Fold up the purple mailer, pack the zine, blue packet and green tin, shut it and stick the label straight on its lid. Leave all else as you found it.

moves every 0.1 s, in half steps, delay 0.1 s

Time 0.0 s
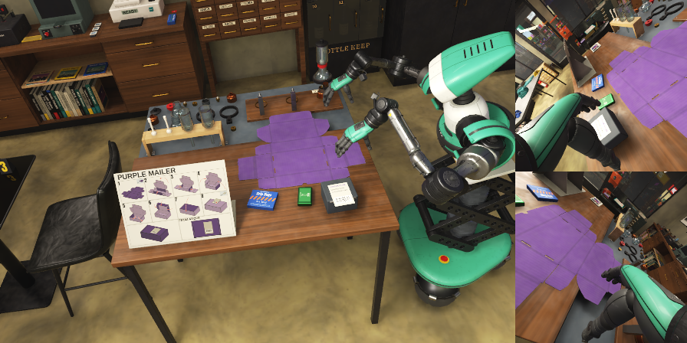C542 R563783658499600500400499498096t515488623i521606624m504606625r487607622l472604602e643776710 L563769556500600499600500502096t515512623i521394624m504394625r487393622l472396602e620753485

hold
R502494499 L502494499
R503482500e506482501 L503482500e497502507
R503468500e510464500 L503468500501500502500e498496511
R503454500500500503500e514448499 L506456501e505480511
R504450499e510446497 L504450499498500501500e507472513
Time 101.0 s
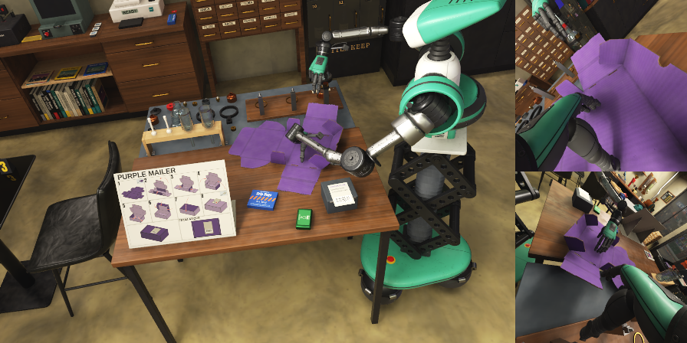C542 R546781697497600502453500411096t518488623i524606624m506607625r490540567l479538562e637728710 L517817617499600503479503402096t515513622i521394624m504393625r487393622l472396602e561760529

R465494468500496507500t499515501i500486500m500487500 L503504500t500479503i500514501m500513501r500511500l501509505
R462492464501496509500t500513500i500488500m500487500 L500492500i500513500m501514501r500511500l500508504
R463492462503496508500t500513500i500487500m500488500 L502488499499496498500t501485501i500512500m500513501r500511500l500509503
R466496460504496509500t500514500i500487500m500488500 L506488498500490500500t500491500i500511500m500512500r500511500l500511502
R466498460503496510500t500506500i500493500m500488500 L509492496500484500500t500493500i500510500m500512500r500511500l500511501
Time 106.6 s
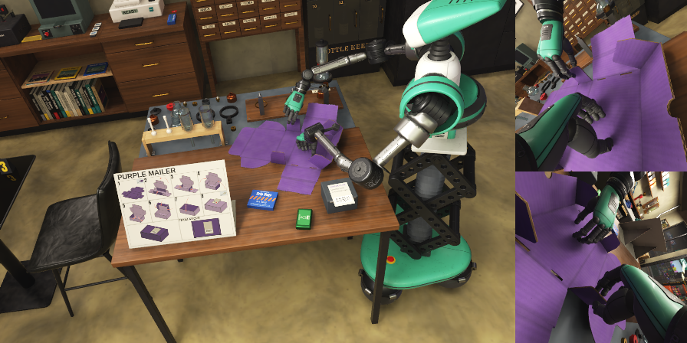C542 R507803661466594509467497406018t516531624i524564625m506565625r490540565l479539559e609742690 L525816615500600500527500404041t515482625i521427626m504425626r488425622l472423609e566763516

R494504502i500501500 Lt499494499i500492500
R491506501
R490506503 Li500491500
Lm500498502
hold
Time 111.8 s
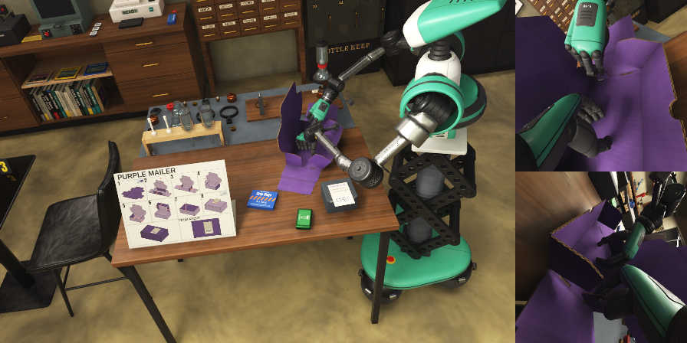C542 R531808650453586518463499407000t513540623i523552626m506551624r490543556l478542551e629741703 L525816615500600500527500404037t515478624i521426626m504425625r488425622l472423609e566763517

Lt503508501
Lt503509501
Lm500497501
Lt503509501i500502499
R494518505i495480490 L496496498t503514501i500498500m500493501r500497500l500496500
R494522505 L501482494t503518500i500494500m500490501r500495500l500494500
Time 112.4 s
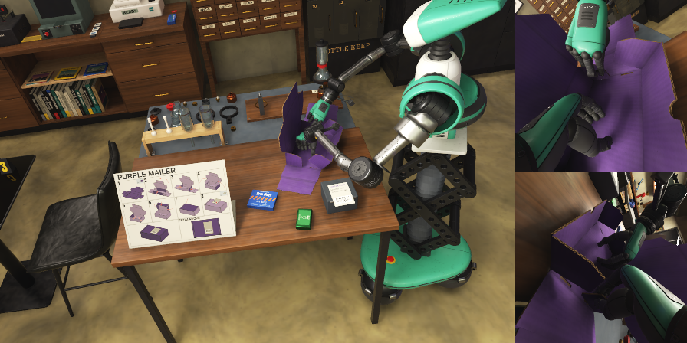C542 R531808649453586518463499407000t514540623i523552626m506551624r490543556l478542551e629741703 L525816615500600499527499404038t515479624i521428625m504424625r488424622l472423609e566763517

R495522503 L500460497t500509499i500493500l500495500
L502440496500500500500t498498499i500495500m500500499
R501522504t504529486i494483492m499488493 L499420496t498494500m500503499
L498414494497504500500t498495500
R500524503 L501424474494512499500t499497500m500502500
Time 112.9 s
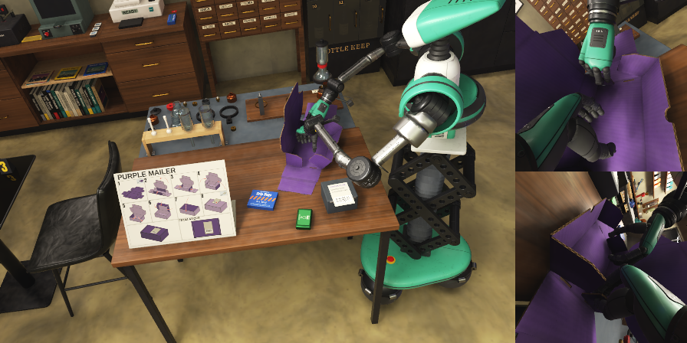C542 R530809649452586518463499407000t514540623i525551626m505551624r490543556l478542551e629741703 L525804614500600498527498404056t516490624i521420625m504418626r488420622l472417609e564760515

L508448443487524499500
R499524506 L515468418483532500500
L516476410482534498500
L517478407480536497500
L517486407479538498500
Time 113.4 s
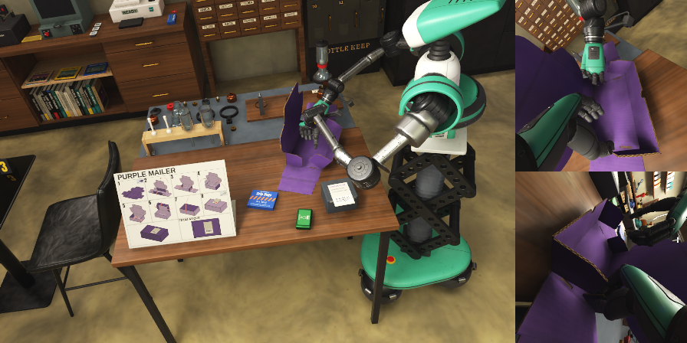C542 R530809649452586518463499407000t512540623i522552626m502551624r490543556l478542551e629741703 L529790598498599487507488401052t515487624i521420625m504420626r488420622l472417609e563751505

R499524506 L517494407479538498500
L517502404479536498500
L514506421483530497500
L507506458490518497500
L497504490496506498500
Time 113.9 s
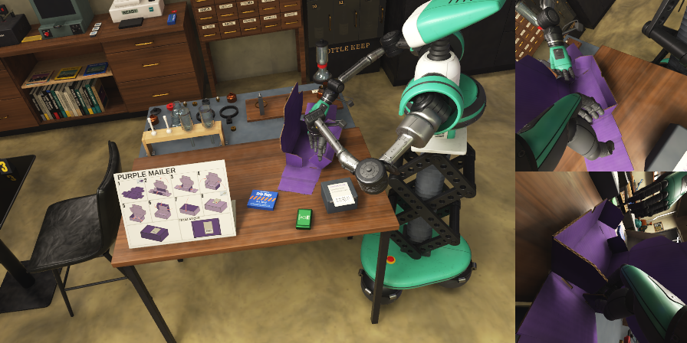C542 R530809649452586518463499407000t512540623i522552626m502551624r490543556l478542551e629741703 L534788573493596472476471407052t515487624i521420625m504420626r488420622l472417609e567744492

hold
R499526506
hold
hold
hold
hold
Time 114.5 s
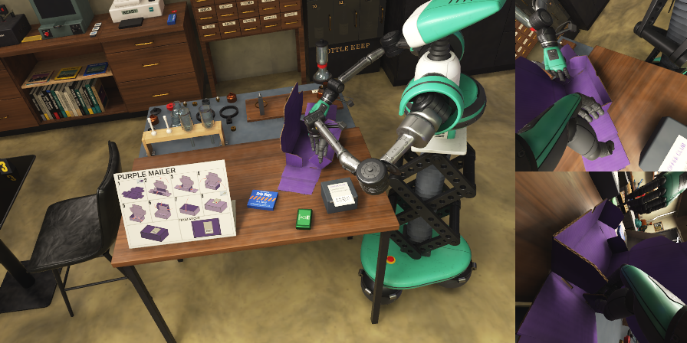C542 R530809649452586518463499407000t512539623i522551626m502551624r490543556l478542551e629741703 L534788572492595471474470408052t515487624i521420625m504420626r488420622l472417609e567743492

Lt503498500i500497500m500499500
Lt527484499i501484499m500490502r500496500
Lt549462488i503463492m500470501r499484501l498493498
Lt549442470i505448478m500450492r497456491l493480493
Lt522433457i504461479m500446480r496451484l491473487
Lt494444460i503478484m500464481r497462482l491469479
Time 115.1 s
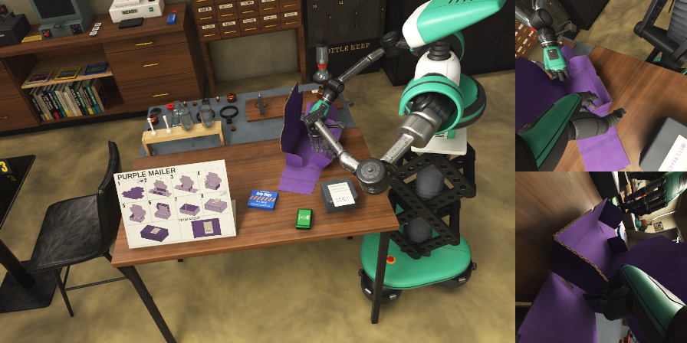C542 R530809649452586518463499407000t512539623i522551626m502551624r490543556l478542551e629741703 L534788572492595471474470408050t570441606i525373612m504378624r486388619l468403605e567743492

L494502502t484468477i501492492m501483488r498483488l494480484
Lt489487491m501491492r499490491l498493494
Lt495497499i499512507m500503502r499497497l500501500
Lt502502502i498537512m500528513r501515508l502509506
Lt505506504i497548507m500552511r503542513l504526510
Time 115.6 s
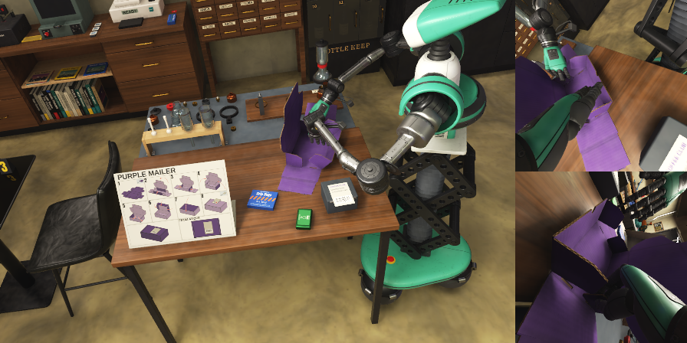C542 R530809649452586518463499407000t512539623i522551626m502551624r490543556l478542551e629741703 L534788572492595471474470408021t559397574i526368606m504354609r483359602l461381590e567743492

Lt505506504i498541495m500552499r503552504l506541504
Lt504504502i499523493m500534492r502539495l505537497
Lr501520494
Lt501501501i500503499m500505498r501508497l501508497
Li500501499r500504498l501504497
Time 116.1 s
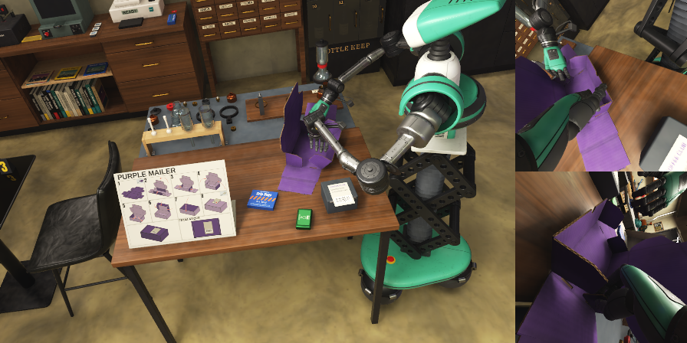C542 R530809649452586518463499407000t512539623i522551626m502551624r490543556l478542551e629741703 L534788572492595471474470408000t564404579i523419606m505414612r486418608l467428594e567743492

L495514506
L490536517501496502500r500501499
L482548523
L471538521
L463524517
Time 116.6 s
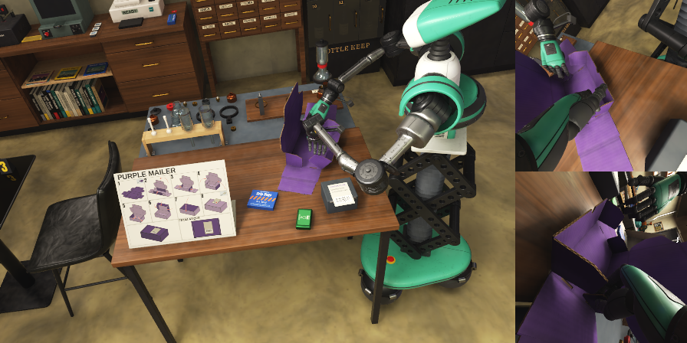C542 R530809649452586518463499407000t512539623i522551626m502551624r490543556l478542551e629741703 L532795575492596471476470408000t564404580i523420605m505415611r487421606l468431591e566746494

L462518512
L464520511
L464522511
L464522511m501499501
L465522513
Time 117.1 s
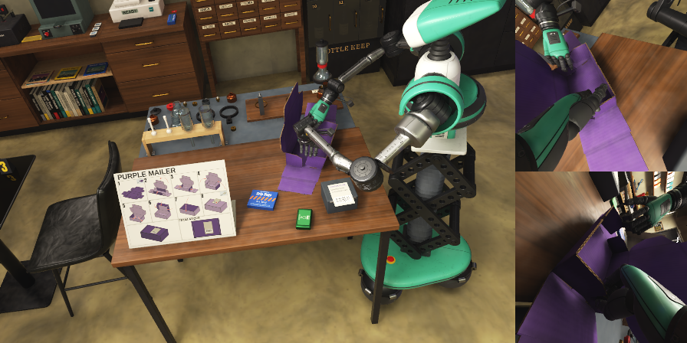C542 R530809649452586518463499407000t512539623i522551626m502551624r490543556l478542551e629741703 L523799578492596472476471407000t564404580i523420605m504417610r487421606l468431591e563749501

L466522515
L468520518m500498501e486500525
L476514517
Lm500500501
Lm500501500
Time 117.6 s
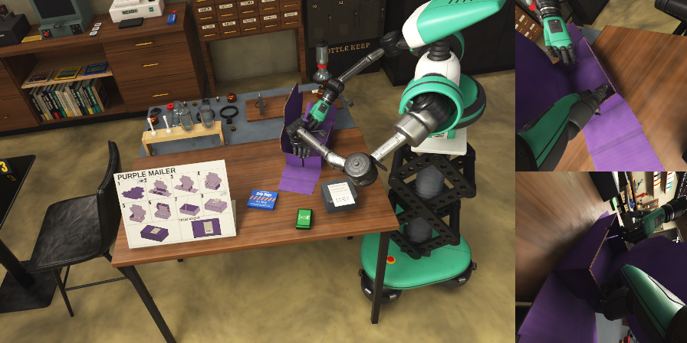C542 R530809649452586518463499407000t512539623i522551626m502551624r490543556l478542551e629742703 L516803581492596472476471408000t564404580i523420604m505415611r487421606l468431591e560750507

L496504501
hold
L496506501i500499501
L496510501
L496516501
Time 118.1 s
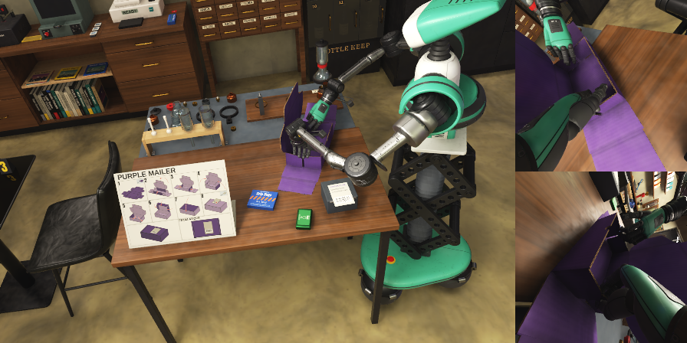C542 R530809649452586518463499407000t512540623i522551626m502551624r490543556l478542551e629742703 L516803582492596472476471407000t564404580i523420604m505416611r487421606l468431591e560750508

L498520501
L499524498
L500524497i501497503
L500526497m500499500
L499528496
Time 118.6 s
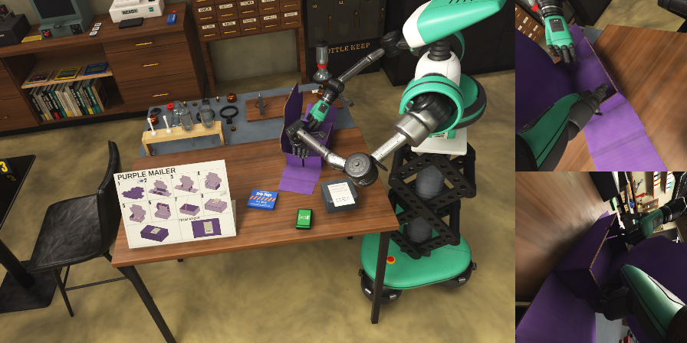C542 R530809649452586518463499407000t512540623i522551626m502551624r490543556l478542551e629742703 L515804582492596474476473407000t564404580i522422603m505417611r487422605l468431591e560750508

L499530496i501495504
hold
Li502494505
L501528494492500499500m499498500r499498502
Li502493505r499497502
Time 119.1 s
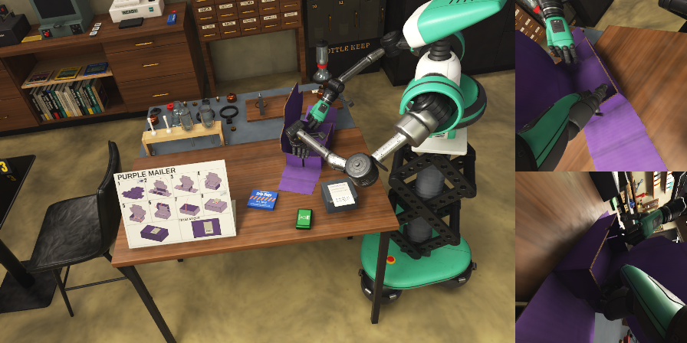C542 R530809649452586518463499407000t512540623i522551626m502551624r490543556l478542551e629742703 L515804582492597475476474406000t564404580i522422603m505417611r487423605l468431591e561751508

Li502493505
L501530494i502492505
R494506502499500498500t504519492i498488495m503491495 L501532494m500499500
R497514502500500497500t501505499i500497499m501498499 Lr498496501
R497522502t500499500i500501500m499500500 Li503492506m501500500
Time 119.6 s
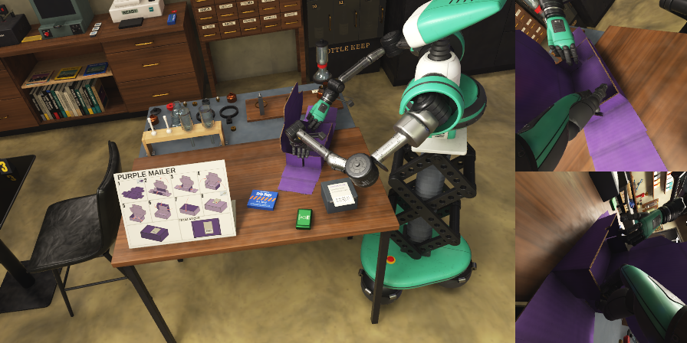C542 R530809649452586518463499407000t512539623i523552626m503551624r490543556l478542551e629742703 L515804583493597476476475406000t564404580i523421604m504415611r487423605l468431591e561751508

R500522503t500499500i500502500m499501500
R498514501t500499499i500502500m499502500 Lr498496502
Rt500499500i500503500m499502500 Li502492505m500501500
Rt502494500i499510500m500509500r500499504l500499503
R496500501t503488501i500516501m501514501
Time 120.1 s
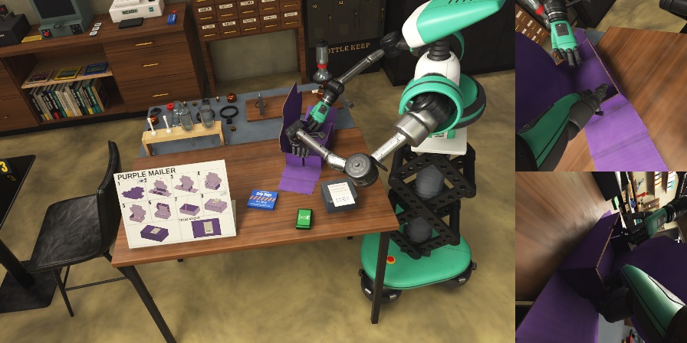C542 R531811650453586518463500407004t511536624i523555626m501554624r490543556l478542551e629742703 L515804583492597476476475406000t564404580i524419605m505415611r487422605l468431591e561751507

Rt503487501i500513500m503516501r500498507l501498506 Li501494504
Rt502492500i501509499m504510501r500499504l501499503
Ri501504499
Rm502501500r500500502l500500502 Li501495504r499496503
Rt500499500m501501500r500499503
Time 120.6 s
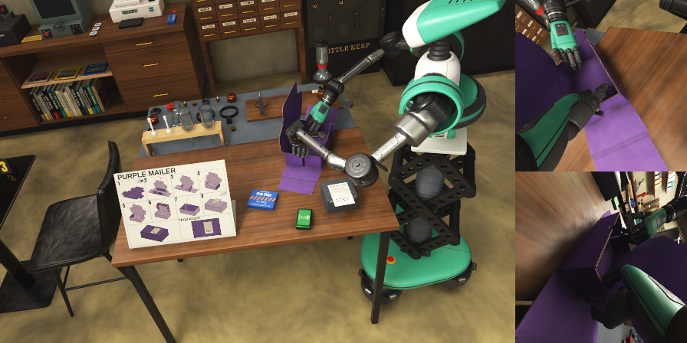C542 R531811650453586518463500407033t515523624i523571625m505571625r490541562l478540556e629742703 L515804583492597477476476406000t564404580i524418605m505416611r486422605l468431591e561751507

Rr500500502 Li501496504
Rm501500500r500500502l500500502
R496502498 Lr499496502
R498502497l501500501
Li501495503
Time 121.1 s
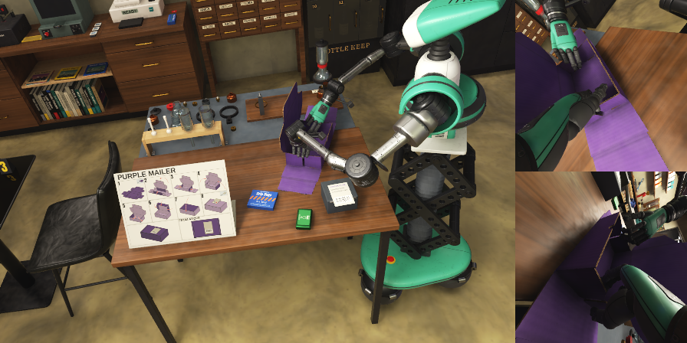C542 R531811650453586518463500407034t515522624i523571625m506571625r490540566l478540559e629742703 L515804583492597477476475406000t564404580i523420605m505416611r487422606l468431591e561751507

hold
hold
R500478503493500480500
R505450504485502462500
R505432504480502448500
R509434506478502445500
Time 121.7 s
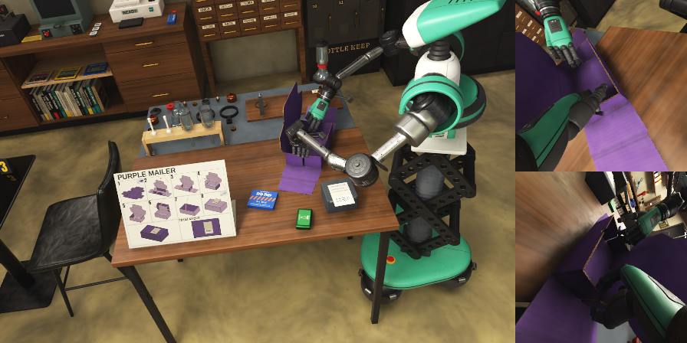C542 R532806650464592514463500407034t515522624i523571625m506571625r490540566l479540559e627739703 L515804583492597477476475406000t564404580i523419605m505416611r487422606l468431591e561751507

R513434518478502452500 Li501496503
R518440536482504464500
R526448560488504479500
R530456579490506493500
R535476590491506501500e560480528 Lr499496503
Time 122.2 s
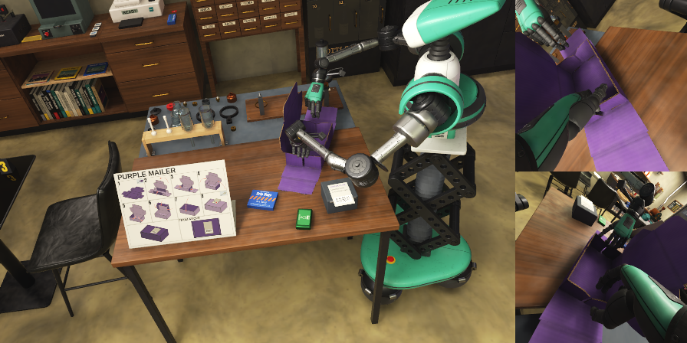C542 R539790656498600499461498408034t515522624i523571625m506571625r490540566l479540559e625734704 L515804583492597477476475406000t564404580i523419605m505416611r487422606l468431591e561751507

R536494595492506503500
R537502596492506503500
R539504595491508501500
R537504596491508501500 Li500496503
R535504590494506502500
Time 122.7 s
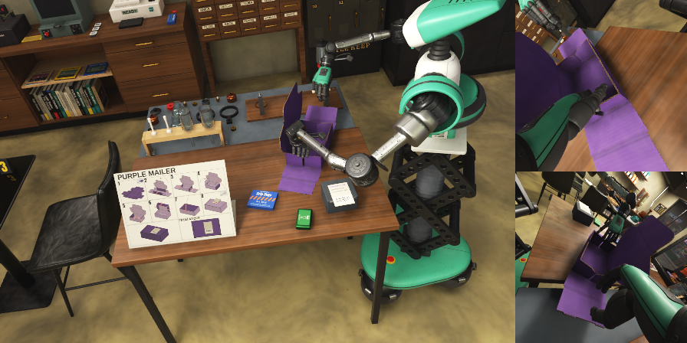C542 R549787680495599491455490411034t515522624i523571625m506571625r490540566l479540559e641730710 L515804583492597477476475406000t564404580i523420605m505416611r487422606l468431591e561750507

R521502556496504501500 Lr499495503
R505502521 Li501496503
hold
hold
hold
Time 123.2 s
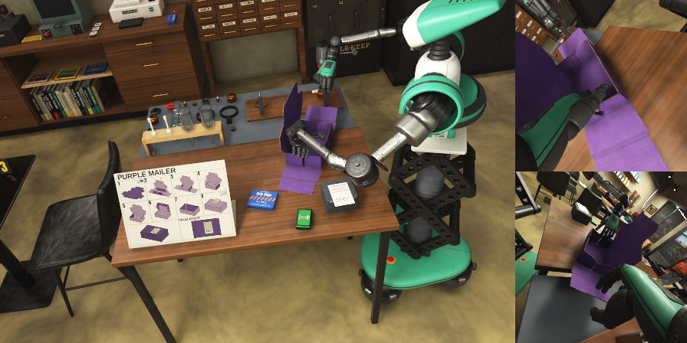C542 R555787693494599487453486413034t515522624i523571625m506571625r490540566l479540559e647730711 L515804583492597477476475406000t564404580i523420605m505416611r487422606l468431591e561750507

hold
Rt500499501i500502501m500501500
Rt500492502i500510502m500506501r500500503l500499501 Lr499494503
Rt500480502i499522502m499517502r499501525l501497513 Li502496503
Rt501474500i498525499m498527501r497525550l499509538
Rt501475497i498522496m498522500r495552550l495541546
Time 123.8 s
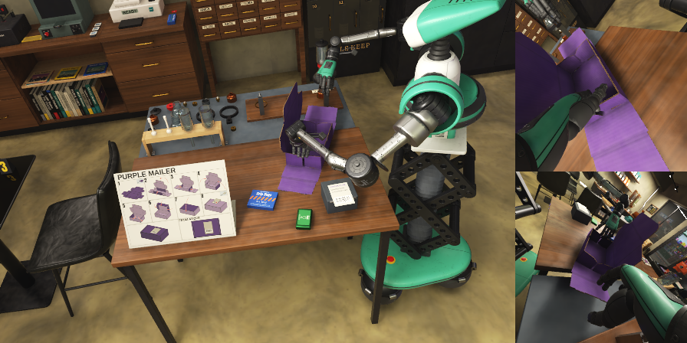C542 R555787692494599488453486413063t514508627i523589628m506583627r490539583l480536568e647730711 L515804583491597477476475406000t564404580i523419605m505416611r487422606l468431591e561750507

Rm498518498r498563527l491561529
Rt500492498l494551506
Ri500506498l499526494
Rr501506499l501509496 Li502497502
R511516505498504501500t500506501i500497500m500495500r500494500l500494503 Lr498494503
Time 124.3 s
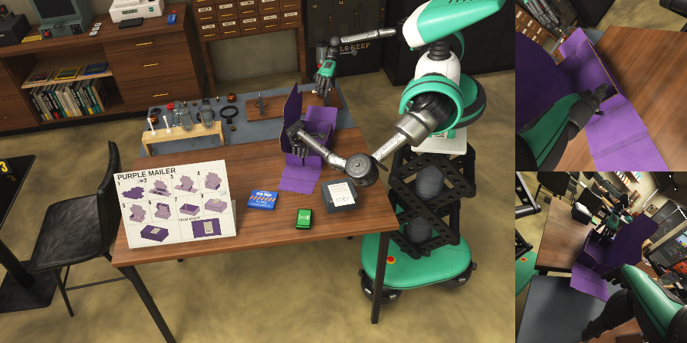C542 R555787692494599488453486413096t515488623i521602625m504606626r487605622l472600605e647730711 L515804583491597477477475406000t564404580i523419605m505416611r487422606l468431591e561750507

R539542514494512505500t500511501i500490500m500489500r500488500l500495503
R561564520490516507500t500515501i500491500m500489500r500488500l500493503
R568570523489518508500t500513501i500494499m500489500r500489500l500492503
R553574519485516510500t500511500i500493499m500488500r500490500l500495502
R525580511479508512500t500505500i500492500m500494500r500495500l500496500 Li502498503
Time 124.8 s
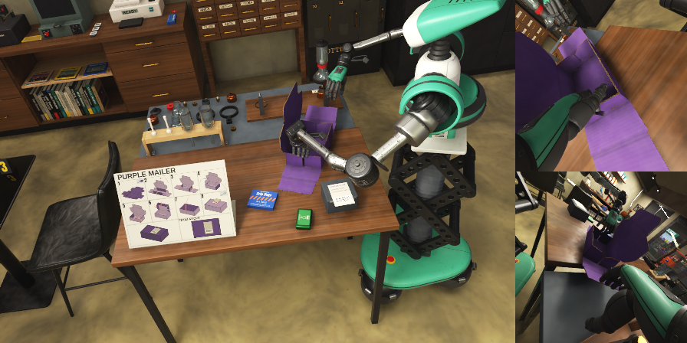C542 R567799696486597482444477420072t515505625i521591626m504592626r487590622l473589609e659729711 L515804583491597476477475406000t564404580i523419605m505416611r487422605l468431591e561750507

R503576500479502512500t500503500i500496500m500495500r500497500e481536494 Lr498494504
R489558488482500513500t500502500m500499500e477536492
R483518473488500511500t500512499i500496499m500496499e494524495
R480472455t500501500i500500499m500499500r500499500 Lr497493504
R473446448500498500500t500510499i500493500m500496500 L502534489i502497502
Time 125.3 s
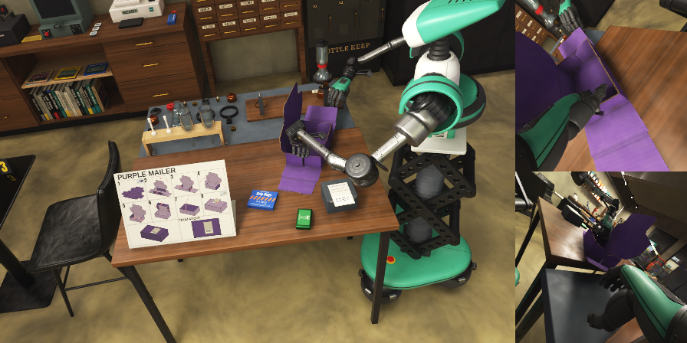C542 R567811693475591467446459427054t515514624i521583625m504584625r487585622l473586609e658736710 L515804583491597477477475406000t564404580i523420605m505416611r487422606l468431591e561751507

R465442454502496499500t500495500i500501500m500500501
R458450452499494498500m500501500
R446454445499492498500i500508500
R435462441499488498500m500504500
R432476436499488498500i500505500m500503500
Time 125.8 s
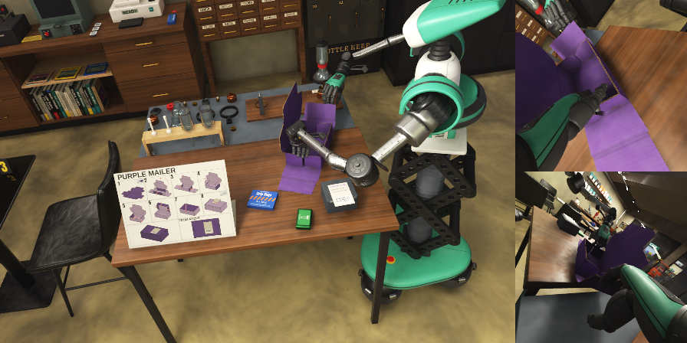C542 R558797680477591466450459424057t515511624i521583625m504583625r487585622l473586609e657733711 L515804583491597476477475406000t564404580i523419605m505416611r487422606l468431591e561751507

R436490438503488498500i500501500 Li502498502
R443498445506490495500i500499500
R451500449505490497500i500498500e445508488 Lr497492503
R463502448502490499500
R472504451497490502500
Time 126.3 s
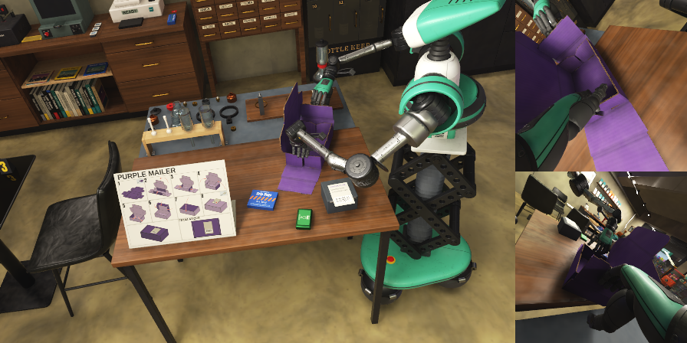C542 R545794665482592466457462418059t515510624i521585625m504584625r487585622l473586609e642739708 L515804583491597476477475406000t564404580i523420605m505416611r487422606l468431591e561751507

R479506461492492503500
R485506472491492504500 Li503498502
R485502479486490505500m500499500 Lr497493504
R484500477485490506500
R484502474485490506500i500504501 Li503498503
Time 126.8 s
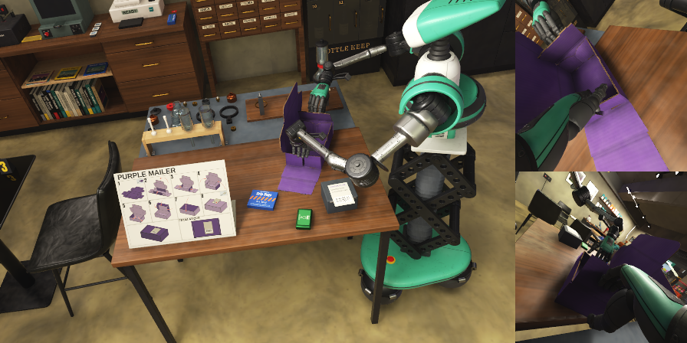C542 R541794656482588457466453419057t515510624i521581625m504584625r487584622l473586609e635743705 L515804583491597477477475406000t564404580i523420605m505416611r487421606l468431591e561751507

R486508473486492505500 Lr497493504
R485510472488496504500i500505501
R485514472i500506500
R487518472
R488520477
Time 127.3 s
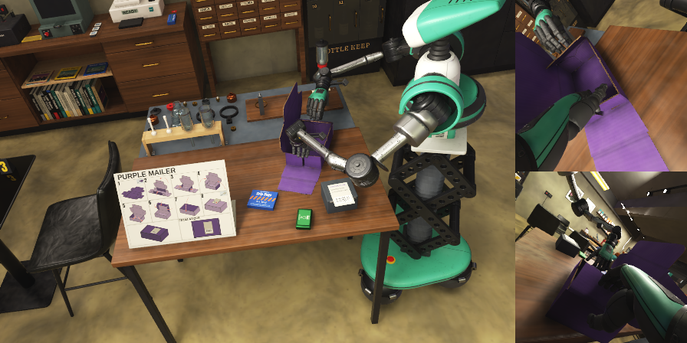C542 R538796649481583448471444422059t515510624i521584626m504584625r487584622l473586609e631748701 L515804583491597477477475406000t564404580i523420605m505416611r487422606l468431591e561751507

R489524481i501503500 Li503497502
R491526484506500498500i500499500
R492526489509500496500i500497500m500502501e490496497
R494520495508500497500e493494500
R494512499
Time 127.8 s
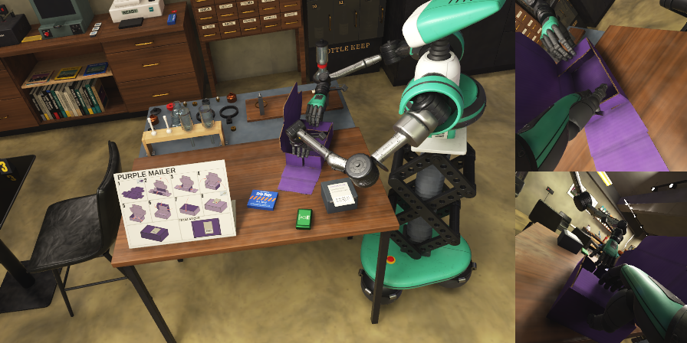C542 R537801645482585451470448420059t515510624i521585626m504584625r487584622l473586609e628750699 L515804583491597477477475406000t564404580i523419605m505416611r487422606l468431591e561751507

hold
hold
R489518498511500495500t500503500i500498500r500497500l500496500
R484530494519500492500t500505500i500496500r500495500l500494500 L503532490i504498503
R485530496523500491500i500501500r500495500l500494500 L503524490
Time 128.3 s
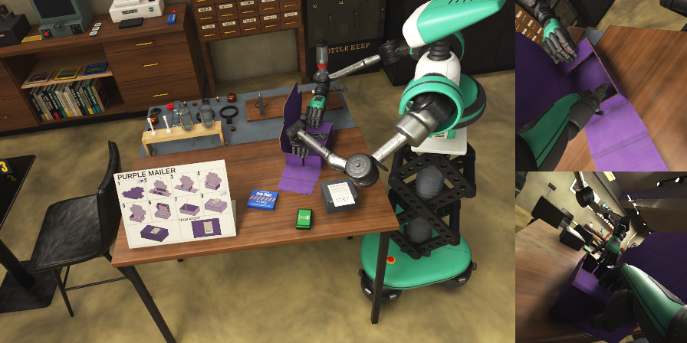C542 R536803645483588455470452418058t515511624i521583626m504585625r487583622l473584609e627749698 L515804583491597477477475406000t564404580i523419605m505416611r487421606l468431591e561751507

R492524499523500491500t500506500i500498500m500498500l500498500 L501510492
R494518499520502493500t500507500i500497500r500499500 L501488492r497495504
R498514501517502493500i500494500m500497500 L501466492i502499501r497496503
R500510503515500494500t499506500r500499500l500499500 L495452476491500501500i500501500r498498502
R501508502514498495500t499505499i500495499m500497499r500498500l500498500 L490450455491500501500i497502498r501502499
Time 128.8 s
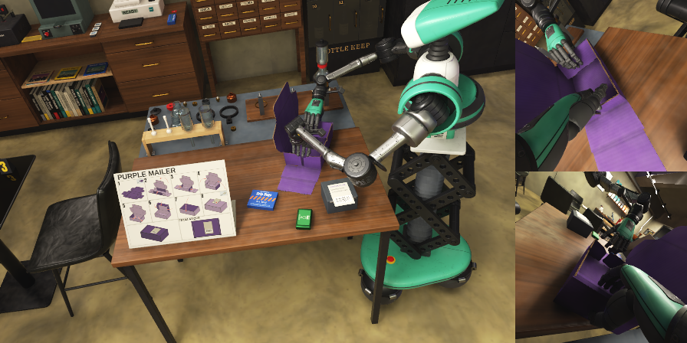C542 R535808646489595471466469411050t516516624i521580626m504583626r487580622l473580609e623746698 L515799581492596473476472407000t564404580i526417607m505416611r484416610l468431591e560749507

R503508500514498495500t500505499i499495499m500497499r500499500l500497500 L486458436490498503500i497502498r503505496
R501508502514498495500t500505500i499495500m500497500r500499500l500497500 L484462430491498504500i498501498r503505496
R502508503514496495500t500504500m500497500r500499500l500497500 L482464427491498504500r502503497
R502508503514496495500i500496500e484484499 L482464427492496503500
R502506503514496495500t500504500i500495500m500497500r500499500l500497500 L484468426491496501500
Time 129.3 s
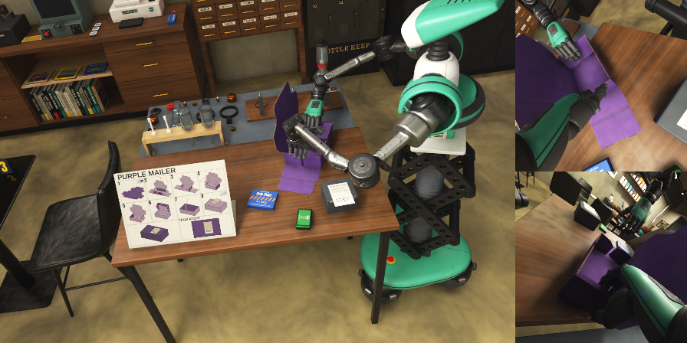C542 R536810646494598483468482407040t515522624i520576625m504578625r488578622l473576609e621743698 L511788564490593465479464409000t564404580i523420605m505416611r487421606l468431591e562743498

R502502503514496495500t500504499m500497500 L485474424490498503500
R502502503514496495500t500504499m500497500r500499500l500497500 L484484423491498504500
R501500504514496495500t500505499i501496499m500497500l500497500 L483496421491498504500
R502500506512496496500t500505499i500495499m500497500r500499500 L482502417491496504500
R502498506510496497500t500506499i500494499r500498500 L482502417489496505500
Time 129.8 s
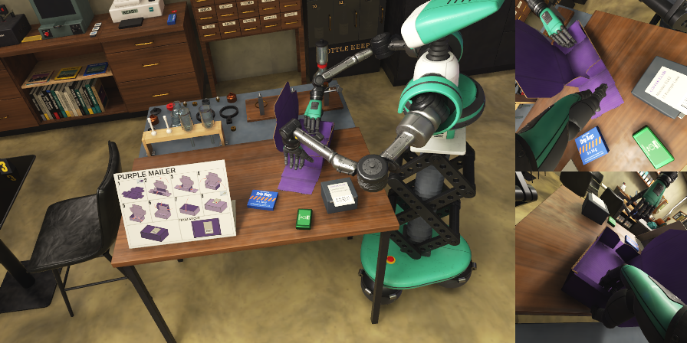C542 R536811648499600495470495405032t516526623i521573625m504574625r488577622l472572609e617740698 L507783543488590458483456412000t564404580i523419605m505416611r487421606l468431591e566737489

R501496502508498497500t500507499m500498500l500499500 L482502420489496505500e519476472
R500496500506500498500t500508498i500494499m500497499r500498500l500498500 L484502426491498504500
Rt500510498i500493499r500498500 L489500451
Rt500510498i500492499m500497500r500498499l500498500 L497500482497500500500
Rt501510498i500492499m500497500r500498499
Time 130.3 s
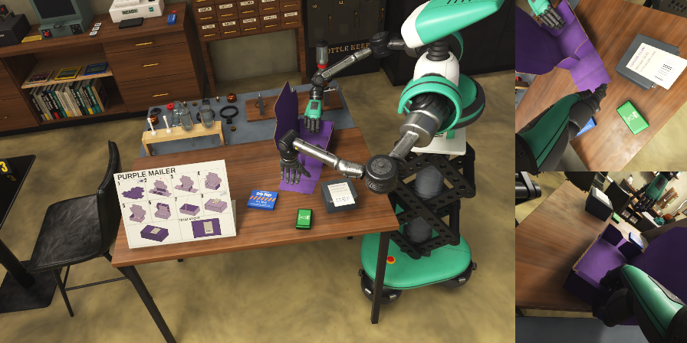C542 R536810649500600500471500404024t516531623i521570625m504571624r488574622l472570609e616738698 L503783526486586452486450414000t564404580i523419605m505416611r487421606l468431591e571732482

Rt501510498i500491498m500496500r500498500l500498500
Rt501510497i500490498m500496499l500497500
Rt501511497i500489497m500495499
R503498498t501511496i500489497r500498500l500497500 L502500499
R506496498t501512496i499489497m500496499r500497500 L504498499
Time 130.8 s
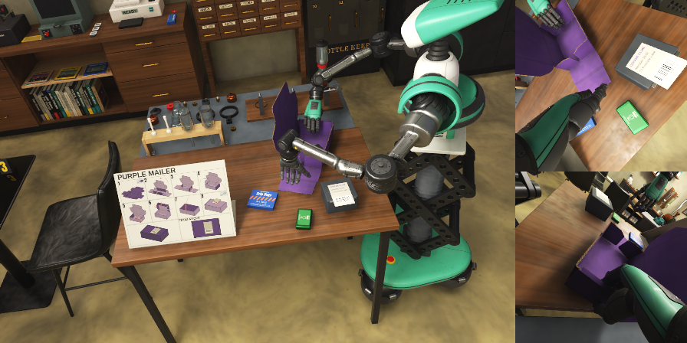C542 R536810649500600500471500404014t516536622i521565625m504566624r488572621l472566609e616738698 L503783526486586451486449415000t564404580i523419605m505416611r487421606l468431591e571732482

Rt501512496i499489497m500496499 L504498499
Rt501512496i499488497m500496499r500497499l500499500
Rt501513496i500487496m500496499r500497499l500498500
Rt501514495i500486496m500495499
Rt502516494i500486495m500495498
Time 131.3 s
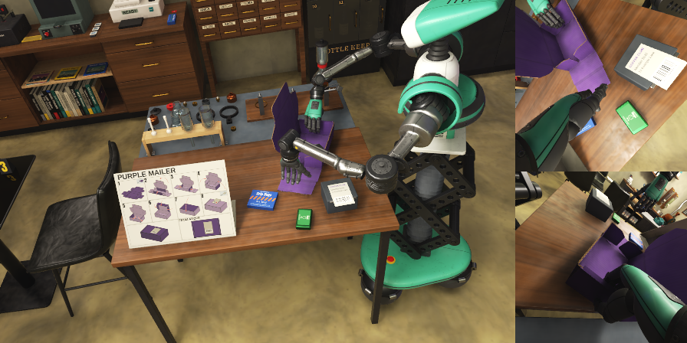C542 R537810649500600500471500404010t516539622i521563625m504564624r488567621l472563609e617738698 L504783526486586451486449415000t564404580i523419605m505416611r487421606l468431591e571732482

Rt502518493i499484495m500494498r500499500l501498500
R500498500t502519492i499484494m500493498r500498500
R500496500t502520492i499483494
hold
Rt502521491i499482493m501492497r500498500l500499500
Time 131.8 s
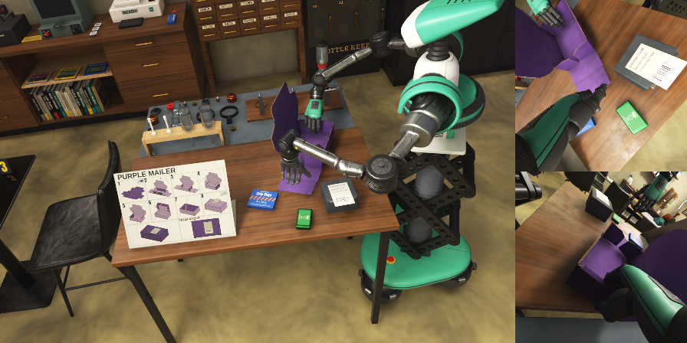C542 R537809648500600500471500404009t516539622i521563625m504563625r488565620l473561609e617738698 L504783526486586451486449415000t564404580i523419605m505416611r487421606l468431591e571732482

R500498500
R500496500
hold
hold
R503498500i500481493r500498500l500499500
R503496500
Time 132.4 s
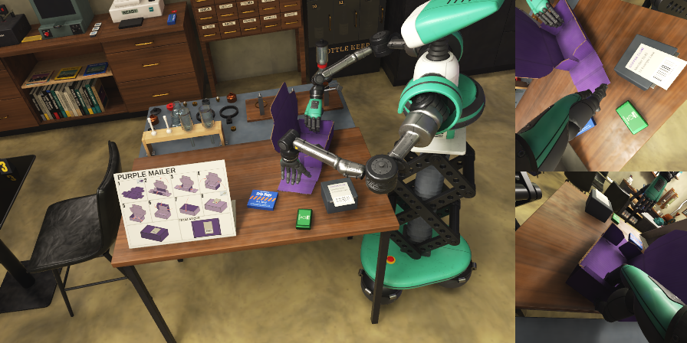C542 R537809648500600500471500404009t516539622i520563625m504563625r488563621l473561609e616737698 L504783526486586451486449415000t564404580i523419605m505416611r487421606l468431591e571732482

hold
R500496500
hold
hold
R503498500
hold
